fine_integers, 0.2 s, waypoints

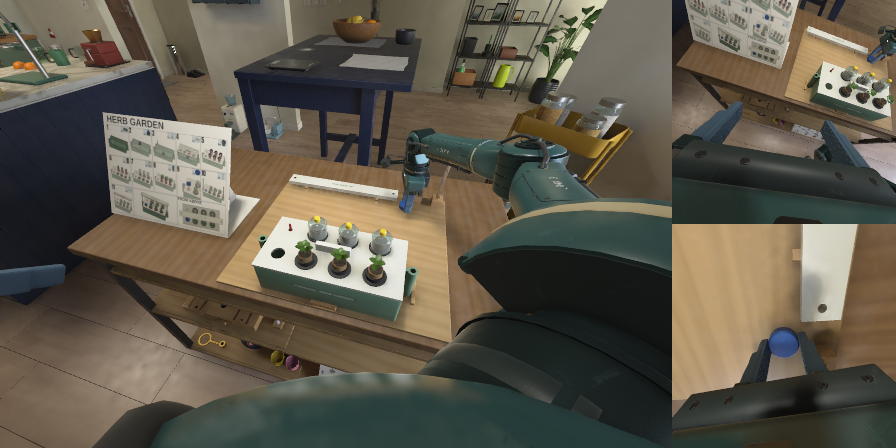R 477 -588 29, 0 0 -100, 75 -66 0, 38. L 429 149 319, 50 -51 -70, -71 -71 1, 110. Base. Head -35 44. Camera 97 -47 533, 59 -42 -69, -58 -82 0
47685,-58806,2888,-28561,-13018,39,3840,42879,14892,31914,24507,-10109,10169,11000,0,0,0,-6129,7598

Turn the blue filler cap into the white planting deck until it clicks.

47675,-57120,5842,-28651,-12969,101,2489,42877,14884,31884,24664,-10065,10031,11000,60,37,1,-6124,7598
